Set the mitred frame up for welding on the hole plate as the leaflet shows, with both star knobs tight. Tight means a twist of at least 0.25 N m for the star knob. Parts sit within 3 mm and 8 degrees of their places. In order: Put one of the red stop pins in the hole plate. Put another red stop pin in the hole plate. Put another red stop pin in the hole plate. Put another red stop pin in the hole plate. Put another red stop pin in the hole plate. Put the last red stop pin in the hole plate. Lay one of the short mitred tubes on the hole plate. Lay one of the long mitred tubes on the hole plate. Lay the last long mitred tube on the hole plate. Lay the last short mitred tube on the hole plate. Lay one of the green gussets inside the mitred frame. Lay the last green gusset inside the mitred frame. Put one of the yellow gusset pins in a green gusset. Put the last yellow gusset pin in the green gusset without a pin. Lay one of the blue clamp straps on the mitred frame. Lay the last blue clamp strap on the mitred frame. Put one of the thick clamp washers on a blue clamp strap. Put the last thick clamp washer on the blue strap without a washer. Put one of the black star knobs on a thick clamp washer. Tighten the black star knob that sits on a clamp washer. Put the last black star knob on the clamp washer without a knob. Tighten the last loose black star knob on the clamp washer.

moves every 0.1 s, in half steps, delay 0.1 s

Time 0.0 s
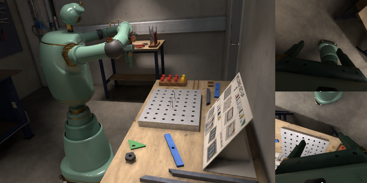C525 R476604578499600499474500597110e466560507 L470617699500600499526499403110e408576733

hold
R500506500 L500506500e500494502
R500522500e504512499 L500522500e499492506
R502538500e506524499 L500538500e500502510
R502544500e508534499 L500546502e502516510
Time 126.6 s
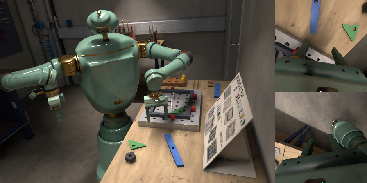C525 R394629469500600500459500591050e328585498 L509648476501600492401500485076e557590538

L396504410507398505500
L406510420505410505500
L423516438503428506500
L451522460499452504500
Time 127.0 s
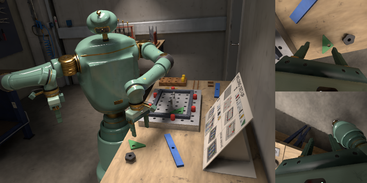C525 R394629469500600500459500591050e328585498 L488650458502600500434501425076e528587520

L477524482498478502500
L495518495498494502500
hold
hold
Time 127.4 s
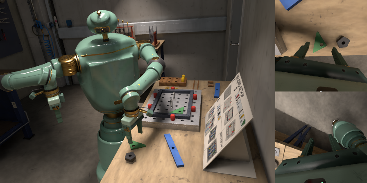C525 R394629469500600500459500591050e328585498 L483654454500600500447500415076e517590517

L500500502
hold
hold
hold
L489504506
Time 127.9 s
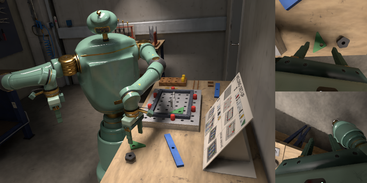C525 R394629469500600500459500591050e328585498 L483655454500600500447500415076e518590517

L480516511
L482546511
L491570506
L496558503
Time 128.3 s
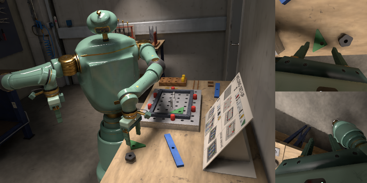C525 R394629469500600500459500591050e328585498 L480659456500600500447500415076e516592517

L498534502
L500512502
hold
hold
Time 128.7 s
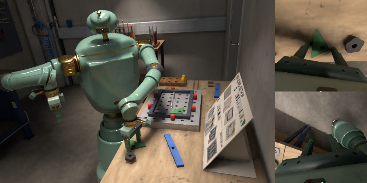C525 R394629469500600500459500591050e328585498 L480668456500600500447500415076e515598517

L500498500500500500470
hold
hold
hold
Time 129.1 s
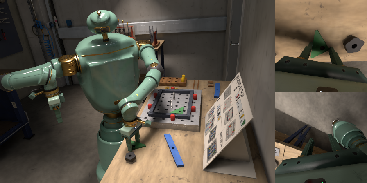C525 R394629469500600500459500591050e328585498 L480668456500600500447500415056e514598517

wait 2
L500470500
L500436500
L502398502
L500374502
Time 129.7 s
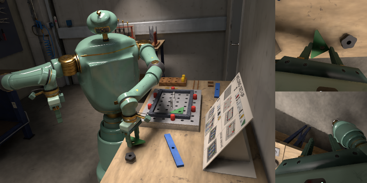C525 R394629469500600500459500591050e328585498 L480656456500600500447500415056e517591517

L500380502
L500402502e500438502
L500434502
L500462500
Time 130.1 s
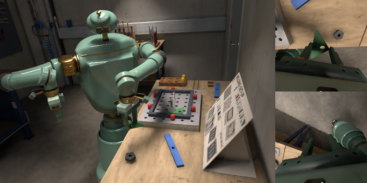C525 R394629469500600500459500591050e328585498 L480636456500600500446500416056e519580517

L498484500
hold
hold
hold
B496500504
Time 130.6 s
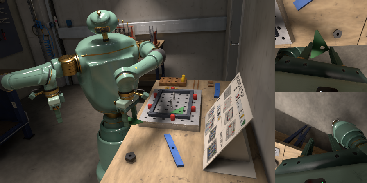C525 R394629469500600500459500591050e328585498 L480634456500600500446500416056e518577517

B484501516
B468502531
B456502543
L499492508 B451501548
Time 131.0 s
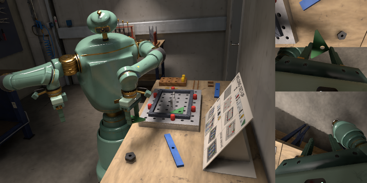C525 R399629475500600500454500589050e332585501 L485634467500600501452500412056e519577535

B454501546
B464502536
B480501520
hold
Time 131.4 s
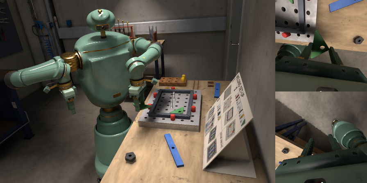C525 R405629487500600500444500583050e335585503 L492633489500600500462500407056e519577556

hold
hold
hold
hold
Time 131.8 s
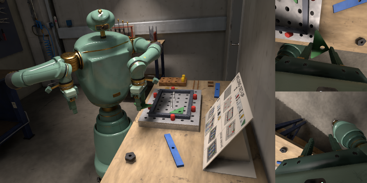C525 R406629487500600500443500582050e335585504 L492634490500600500463500407056e518577558

hold
hold
hold
L500492502
